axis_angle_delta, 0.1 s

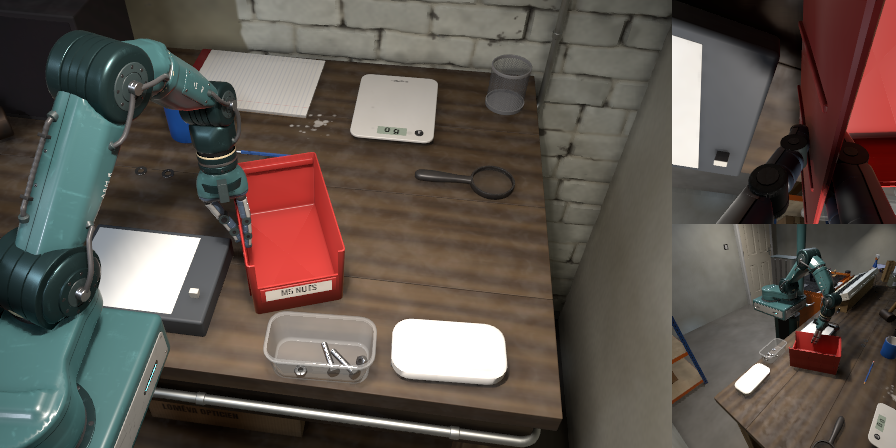R 173 414 86, 10 -24 -97, 93 37 0, 0, tips 0 12 124, 10 24 132, -10 24 132. Camera 460 -301 897, -11 68 -72, 99 15 -1

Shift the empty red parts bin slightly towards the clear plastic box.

position: 0.0 0.0 -0.1; rotation: -0.39 0.91 -0.17 0.2; thumb: 0.0 2.3 -1.5; index: 0.0 -1.8 -0.2; middle: 0.0 -1.6 -0.1
